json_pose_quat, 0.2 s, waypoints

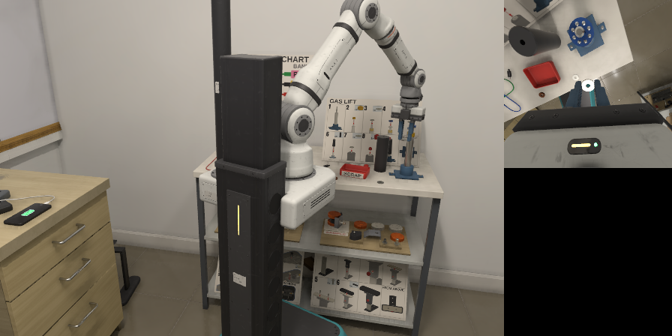R 577 -205 184, 0 0 -100, -2 -100 0, 23. Base. Camera -992 -608 606, 76 55 -34, 58 -81 0
{"arm": {"position": [0.577, -0.205, 0.184], "rotation": [0.002, -1.000, 0.009, 0.002], "gripper": 0.023}, "base": [0.000, 0.000, 0.000]}

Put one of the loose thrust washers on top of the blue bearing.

{"arm": {"position": [0.624, -0.206, 0.263], "rotation": [0.003, -1.000, 0.010, 0.001], "gripper": 0.000}, "base": [-0.001, 0.000, 0.001]}
